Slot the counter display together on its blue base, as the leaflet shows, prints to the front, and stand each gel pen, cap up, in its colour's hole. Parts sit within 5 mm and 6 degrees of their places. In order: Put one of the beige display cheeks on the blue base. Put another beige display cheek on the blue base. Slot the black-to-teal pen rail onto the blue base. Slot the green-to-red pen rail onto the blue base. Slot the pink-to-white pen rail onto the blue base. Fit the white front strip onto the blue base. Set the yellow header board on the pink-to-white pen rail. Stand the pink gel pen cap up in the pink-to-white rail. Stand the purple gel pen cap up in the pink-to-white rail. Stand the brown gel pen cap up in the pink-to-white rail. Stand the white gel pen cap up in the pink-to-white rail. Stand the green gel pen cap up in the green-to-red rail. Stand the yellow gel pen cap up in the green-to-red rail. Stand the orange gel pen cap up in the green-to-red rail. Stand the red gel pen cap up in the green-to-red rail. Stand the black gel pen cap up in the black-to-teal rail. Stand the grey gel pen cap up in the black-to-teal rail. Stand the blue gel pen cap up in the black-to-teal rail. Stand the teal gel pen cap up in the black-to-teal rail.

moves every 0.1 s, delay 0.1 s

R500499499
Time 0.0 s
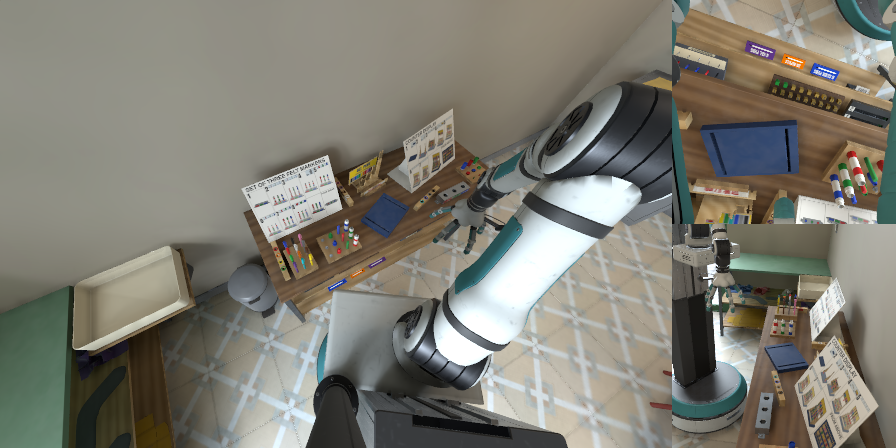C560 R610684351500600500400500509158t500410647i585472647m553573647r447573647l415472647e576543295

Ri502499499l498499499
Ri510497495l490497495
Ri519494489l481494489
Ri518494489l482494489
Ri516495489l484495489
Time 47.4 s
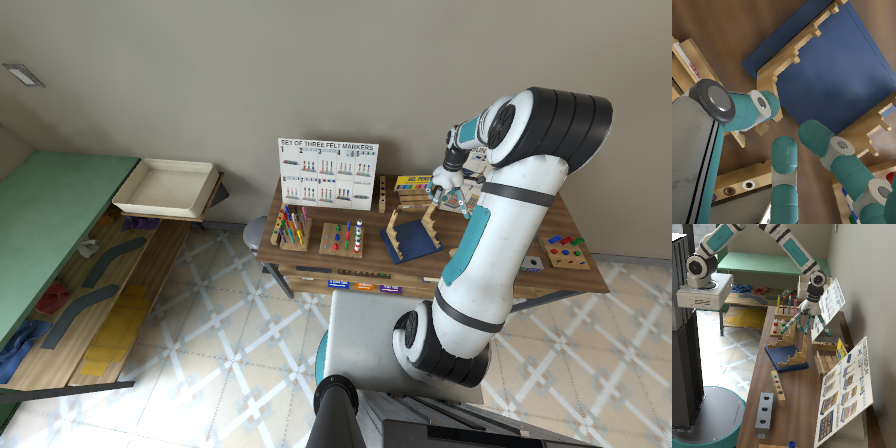C560 R601675378508599485402505482022t500481647i612464629m511515647r489516647l391465633e570552310

R514507477502544500500r497504500
R514512477502544500500
R513512477501544500500
R513513478501544500500
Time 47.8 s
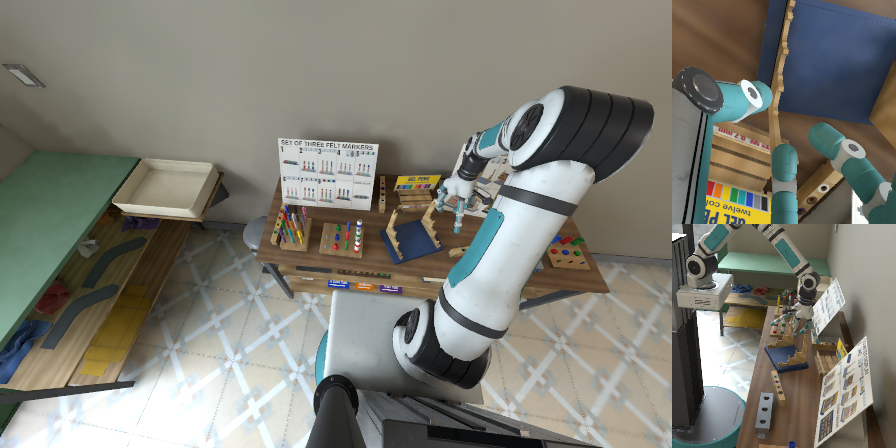C560 R606677368498599486412505547036t500474647i612464629m515521647r485521647l391465633e575550306

R513513479501544499500
R513513480501544499500
R513512482501543499500
R514512483501543498500
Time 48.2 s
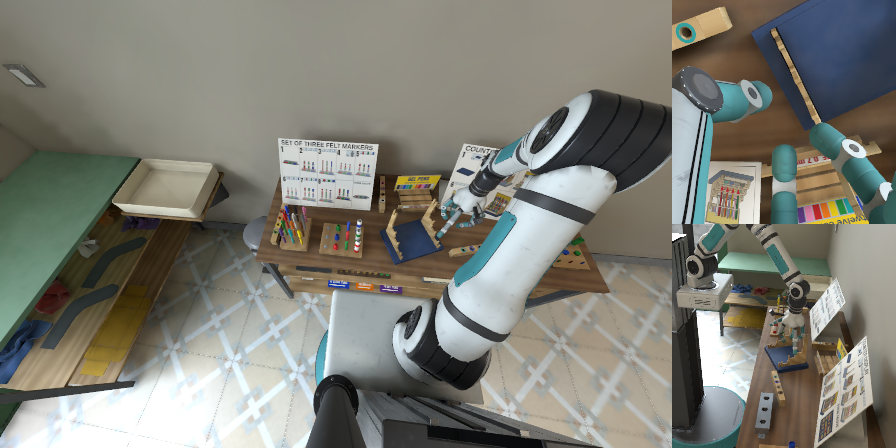C560 R611683360490599491461504592037t500474647i612464629m515521647r485522647l391465633e580549303

R513513484500544498500
R513513485500544498500
R513513487500544498500
R513513488500544498500
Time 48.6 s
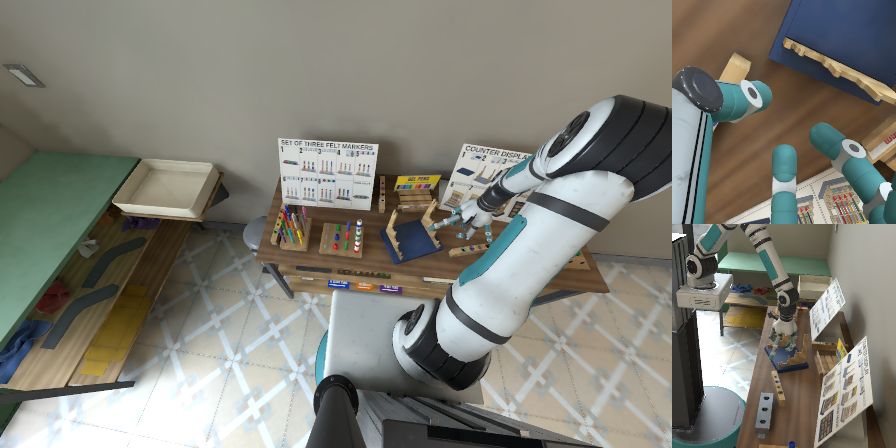C560 R617688354489599498519504598037t500474647i612464629m515521647r485522647l391465633e585549300

R513512489499544498500
R513512491499544499500
R514513492499544499500
R514513494499544499500
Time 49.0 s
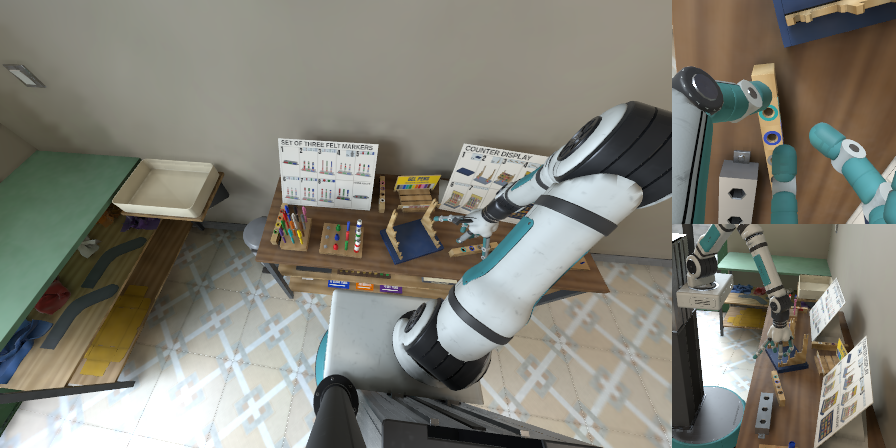C560 R623695349493600504581504558037t500474647i612464629m515521647r485522647l391465633e589551299

R513513495498544499500
R513512496498544499500
R514512497498544499500
R514512498498544500500
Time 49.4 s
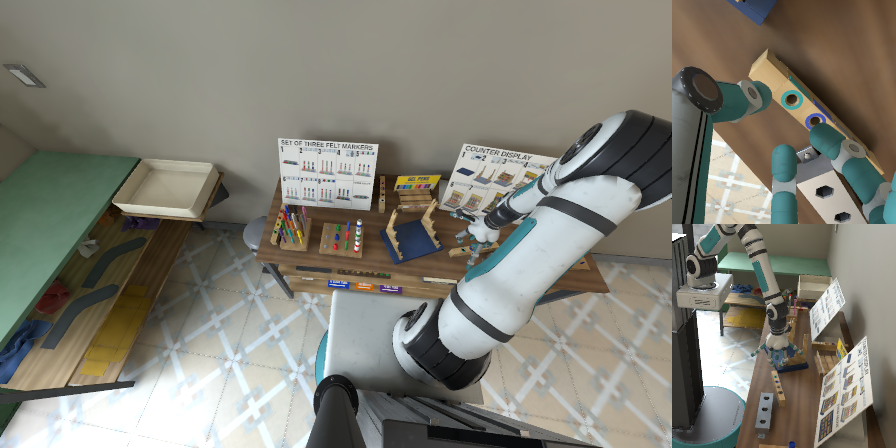C560 R629700348496600504600503503037t500474647i612464629m515521647r485522647l391465633e593555301

R514513500499544500500
R515513501499544500500
R514513501498544500500
R513512501498543500500
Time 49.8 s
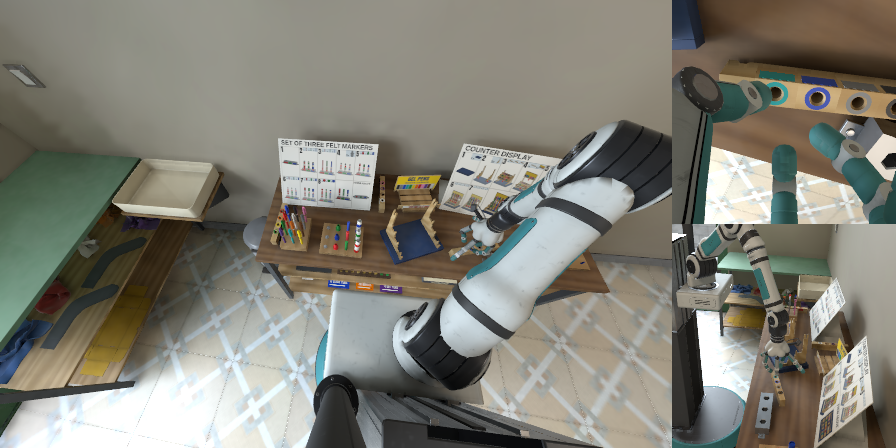C560 R636707347499600503574503433037t500474647i612464629m515521647r485522647l391465633e597560304

R513511501498540500500
R510508500499530500500
R506505500499519500500
R502501500500509500500
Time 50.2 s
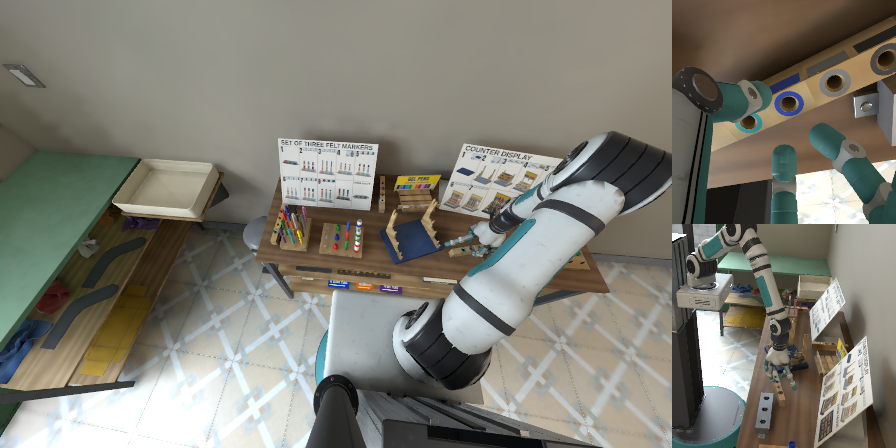C560 R642712348499600500526500403037t500474647i612464629m515521647r485522647l391465633e601566306

hold
hold
R499499499500500499500
hold
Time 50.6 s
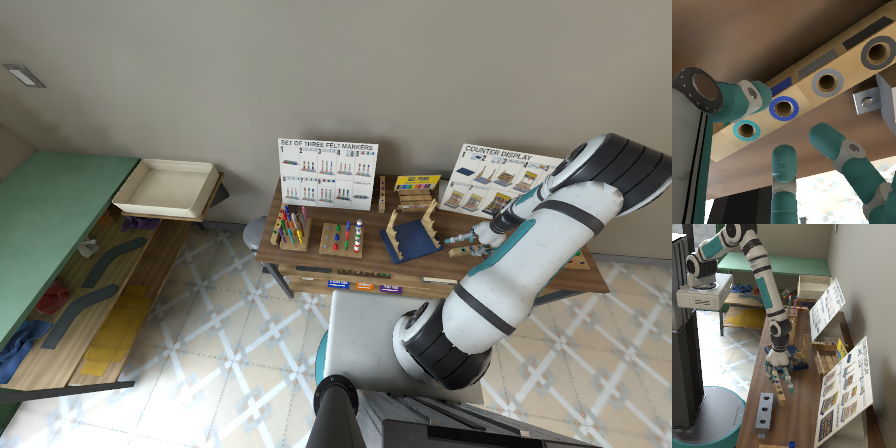C560 R642713348499600500518500402037t500474647i612464629m515521647r485522647l391465633e602567306

R500500499
R500501498500501500500
R499503498500501499500
R499504498500501499500
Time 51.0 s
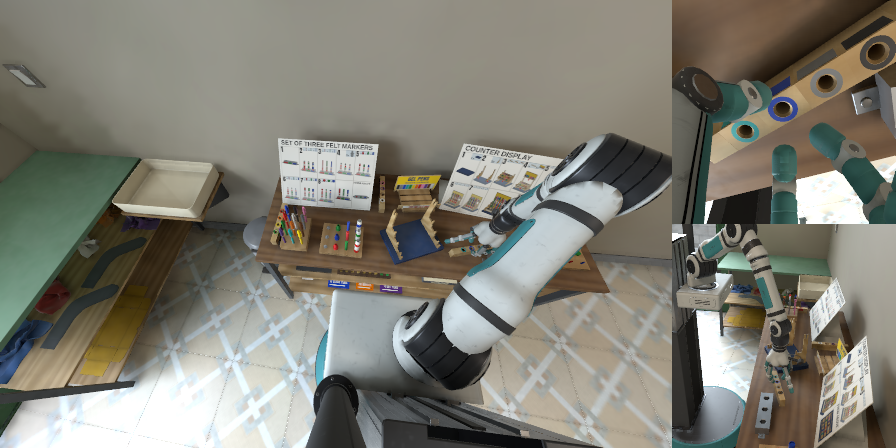C560 R643713348500600500518500402037t500474647i612464629m515521647r485522647l391465633e602567306

R499505499
R500505499
R499504499
R499504499
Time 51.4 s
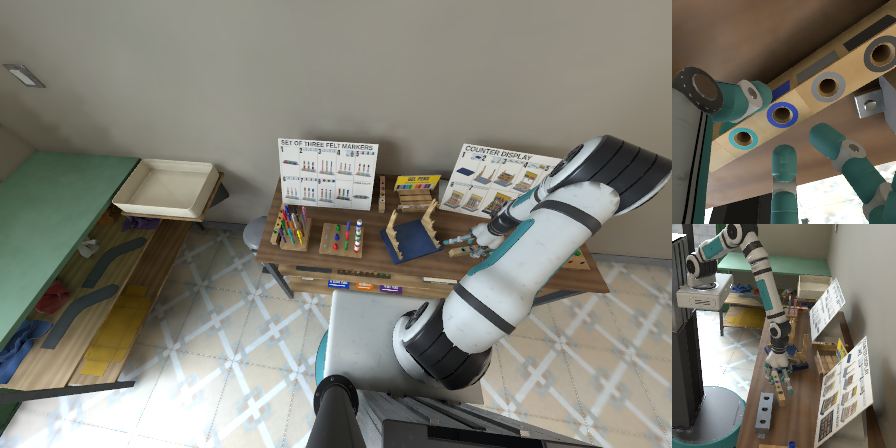C560 R642716348501600500517500401037t500474647i612464629m515521647r485522647l391465633e603568307

R499505499
R500505499
R500505499
R500504500
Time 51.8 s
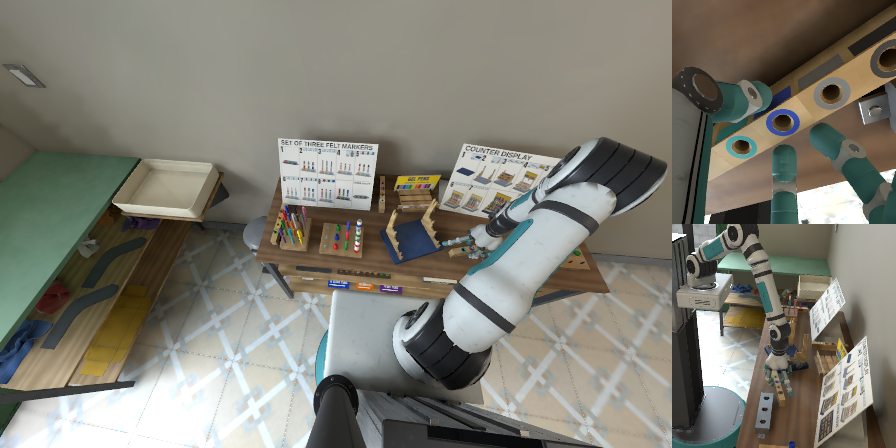C560 R642718348501600500517500401037t500474647i612464629m515521647r485522647l391465633e603570308

R500503500
hold
hold
hold
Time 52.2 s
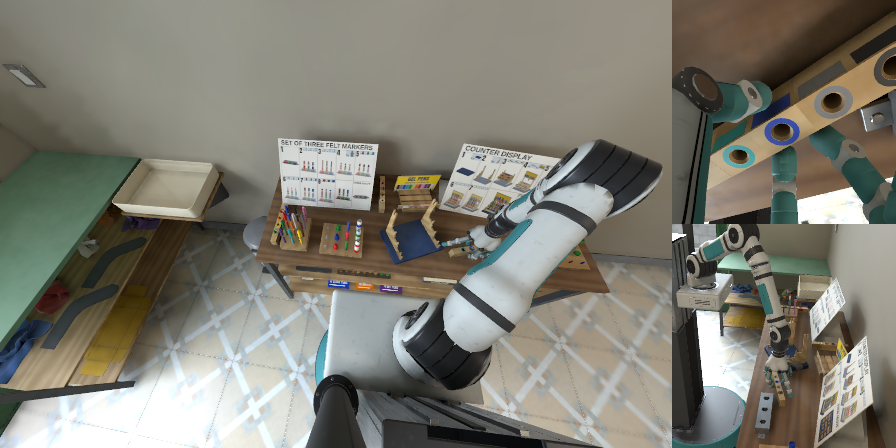C560 R642720348501600500517500401037t500474647i612464629m515521647r485522647l391465633e604571309

R499499499
hold
hold
R499498499
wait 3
Rt500503500m498497500r502497500
Rt500507500m496494500r504494500
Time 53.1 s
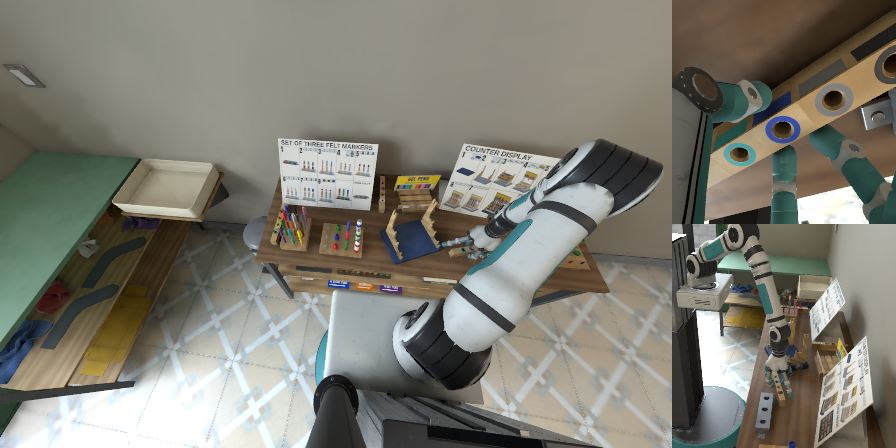C560 R642719348501600500517500401037t500474647i612464629m515521647r485522647l391465633e604571309

Rt500510500m494491500r506492500
Rt500505500m497495500r503495500
Rt500499500m499499500
Rt500509495i498500502m495493495r504493495l498499498
Rt500518489i494502505m491486490r509487491l501500500
